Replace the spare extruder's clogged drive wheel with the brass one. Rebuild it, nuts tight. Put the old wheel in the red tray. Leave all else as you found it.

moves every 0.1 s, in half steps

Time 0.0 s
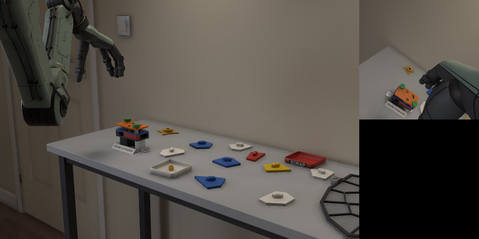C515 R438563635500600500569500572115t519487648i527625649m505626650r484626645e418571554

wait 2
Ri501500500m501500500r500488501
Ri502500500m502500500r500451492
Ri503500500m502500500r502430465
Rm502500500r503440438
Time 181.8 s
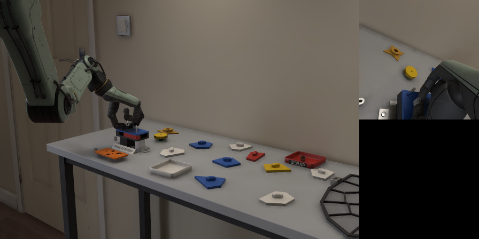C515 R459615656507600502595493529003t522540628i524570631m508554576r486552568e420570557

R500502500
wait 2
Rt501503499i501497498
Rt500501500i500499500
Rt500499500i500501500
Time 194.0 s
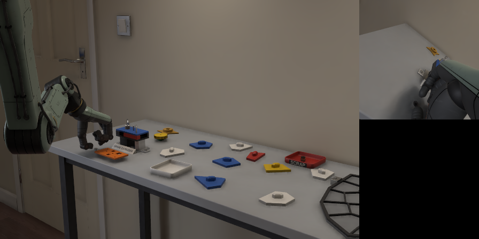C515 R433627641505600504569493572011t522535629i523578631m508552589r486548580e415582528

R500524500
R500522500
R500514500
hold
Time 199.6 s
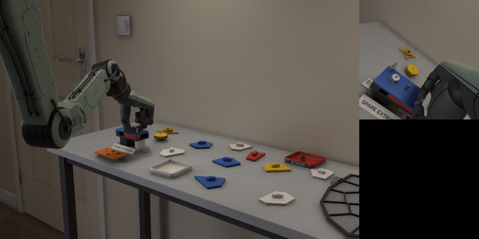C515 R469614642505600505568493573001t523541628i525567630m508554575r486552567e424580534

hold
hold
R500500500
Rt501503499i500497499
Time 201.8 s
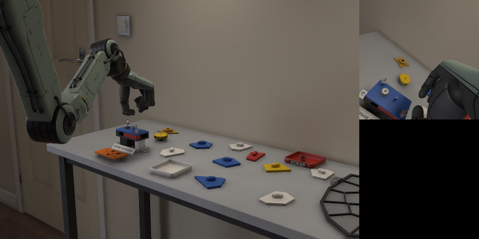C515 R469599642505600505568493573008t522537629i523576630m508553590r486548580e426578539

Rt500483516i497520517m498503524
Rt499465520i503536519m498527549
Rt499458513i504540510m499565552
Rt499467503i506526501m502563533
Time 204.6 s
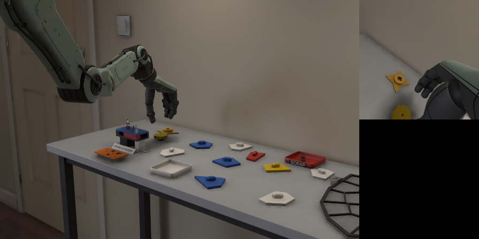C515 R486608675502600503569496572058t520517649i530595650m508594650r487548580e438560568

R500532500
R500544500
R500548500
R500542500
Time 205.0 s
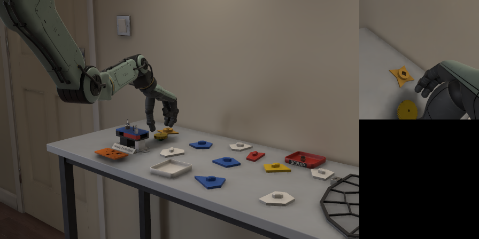C515 R486617675502600502569497572059t519517649i530595650m508595650r486548580e438560567

R500532500
R500526500
R500522500
R500512500
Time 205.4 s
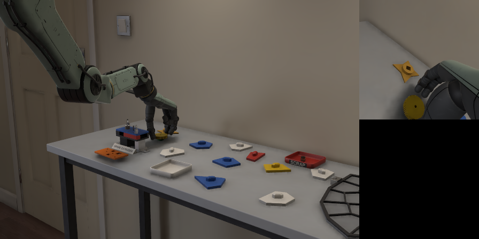C515 R486623675502600503569497572059t519517649i530595650m508595650r486548580e438559568

hold
hold
R500500497t500502500i500498500m500498500
Rt500505500i500495500m500495500
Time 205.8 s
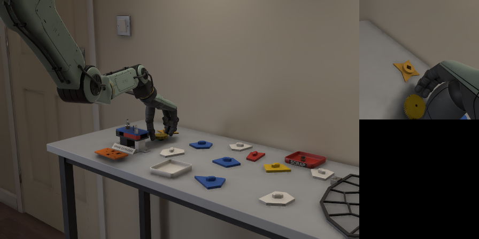C515 R486624675502600503569496572058t520518649i530594650m508594650r486548580e438560568

Rm500495500
Rt500505500i500495500m500495500
Rt500504500i500495500m500495500
Rt500504500i500495500m500495500
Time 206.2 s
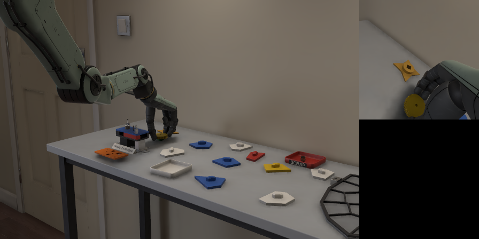C515 R486624675502600503569496572045t520523649i530588650m508587650r486548580e438560568

Rt500504500i500494500m500495500
Rt500499500i500494500m500495500
Rt500501500i500499500m500499500
Rt500506499i500498499m500499499r500500499
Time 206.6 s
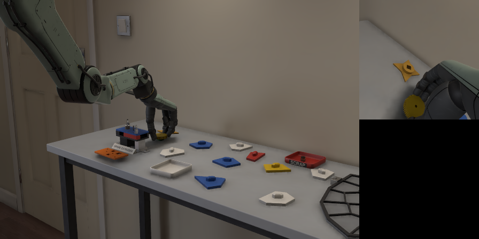C515 R486624675502600503569496572043t519522649i530585650m508584650r486548580e438560568

Rt501512498i500498499m500499499r500500496
Rt501513498i500495499m500496499
Rt501511498m500496499r500500496
Ri499493499m500494499r500500497
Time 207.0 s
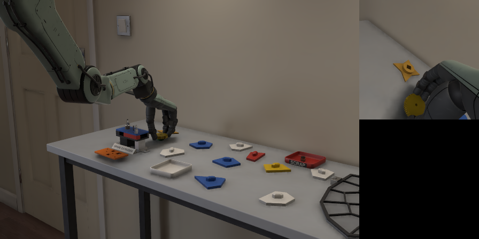C515 R486624675502600503569496572040t520526649i531586650m508585650r486548575e438560568

R500498500r500500497
R500486500r500501497
R500468500r500501497
R499446499
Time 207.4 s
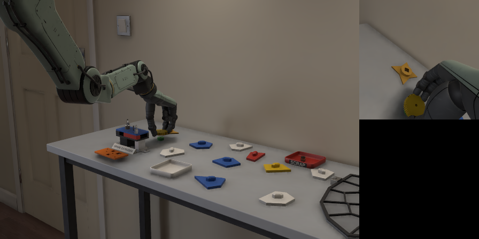C515 R486620675502600503569496572040t520525649i531585650m508584650r486549572e438560567

R497426495t501511498m500496498r500501497
R489412488
R480410480
R468426466497498500500r500501498
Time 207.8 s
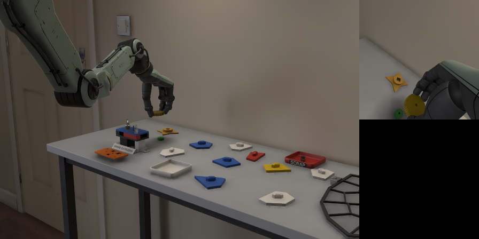C515 R484602672503600503569496572040t520525648i531585650m508584649r486550569e437562565

R459448453
R446472441
R438494431
R440512433
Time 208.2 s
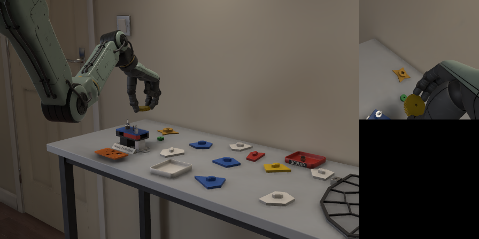C515 R471595658503600503569496573040t520525648i531585650m508584649r486551567e430570556

R449524443499498501500
R468536464
R485544484
R496538496
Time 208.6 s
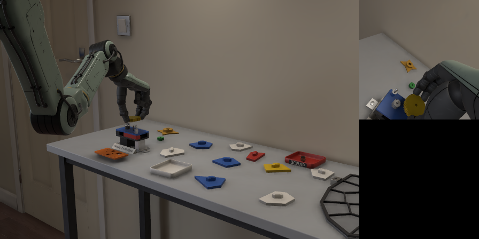C515 R464602652503600503568496573040t520525648i531585650m508584649r486551567e426575546

R499530499
R500514500
hold
hold
R500500500
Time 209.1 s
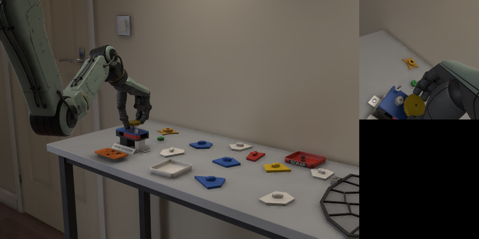C515 R464605651502600502568497573040t520525648i531585650m508584649r486551567e426576545

hold
R500504500
R500506500
R501506499
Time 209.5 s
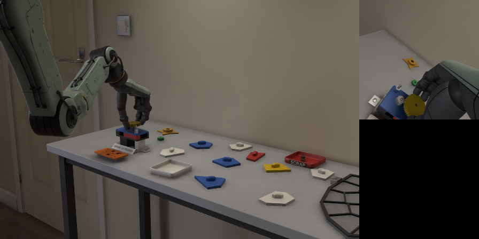C515 R464606651502600502568497573040t520525648i531585650m508584649r486551567e426576545

R501506499
hold
hold
hold
R500508500
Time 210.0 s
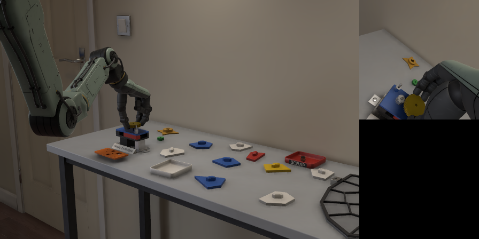C515 R464607651502600503568497573040t520525648i531585650m508584649r486551567e426576545

R500516500
R500516500
R500512500
hold
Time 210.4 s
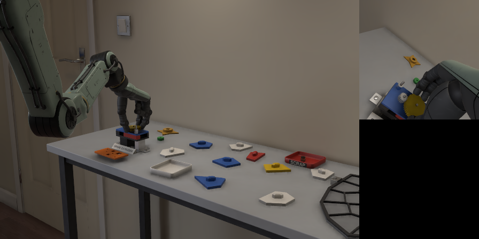C515 R464610651502600502568497573040t520525648i531585650m508584649r486551567e425576544

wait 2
Rt501505499i500497499m500498499
Rt500499500i500499500m500499500
Ri500501500m500501500
hold
Rt500499500i500501500m500502500
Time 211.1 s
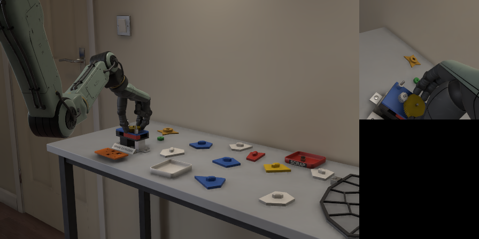C515 R464610651502600503568497573043t520523649i531586650m508585649r486551567e425576544

Ri500502500
R500488500t500495500i500506500m500506500r500500501
R500474500t500493500i500509500m500511500r500498506
R500458500t500490500i500510500m500512500r500499506
